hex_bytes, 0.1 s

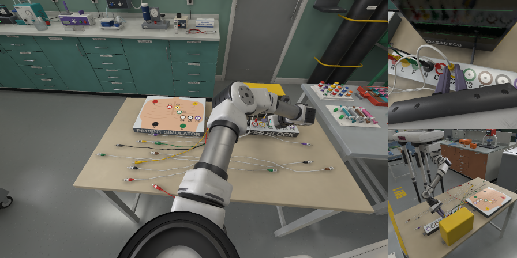R 370 566 584, -21 72 66, 95 -1 31, 11. Base. Camera 1468, 0 74 68, 100 0 0

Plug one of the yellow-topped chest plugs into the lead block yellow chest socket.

7C37FC836800800800FF8800800800
